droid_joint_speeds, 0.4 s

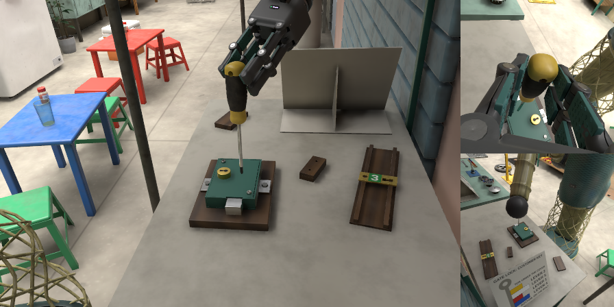R joints 127 -5 24 79 -29 -109 -10, 700 -90 1050, -64 -56 -54, -67 74 3, 32. Torso joints 613. Camera 638 -699 1276, 4 85 -52, 99 -10 -8

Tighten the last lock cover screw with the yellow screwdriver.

[-0.06, 0.07, -0.09, -0.05, 0.07, 0.00, 0.05, 0.82, 0.000]
